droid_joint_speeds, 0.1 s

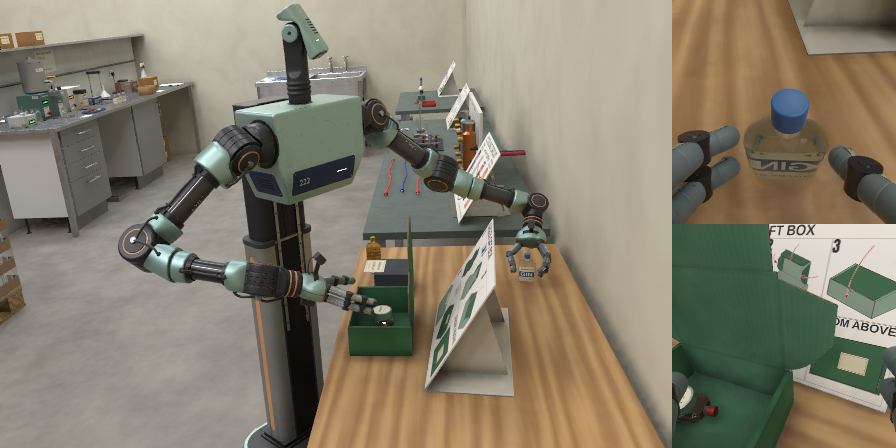R joints -28 51 124 107 -38 19, 401 -175 974, 46 83 -33, 87 -49 -1, 126, tips 0 -75 146, 12 74 147, -12 74 147. L joints 17 45 41 99 -88 -22, 473 469 825, 32 -75 -58, -92 -40 0, 59, tips 0 39 145, 12 -38 147, -12 -38 146. Torso joints 742. Base. Camera 1340 -1111 1599, -69 65 -32, 70 71 -7

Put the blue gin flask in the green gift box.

[0.00, 0.00, 0.00, 0.00, 0.00, 0.00, 0.00, 0.000, 0.000, 0.000, 0.000, 0.000, 0.000, 0.000, 0.000, 0.000, 0.01, 0.00, -0.04, 0.00, -0.01, -0.03, 0.56, 0.000, -0.043, 0.000, 0.000, 0.043, 0.000, 0.000, 0.043, 0.000, 0.000, 0.000, 0.000, 0.00]
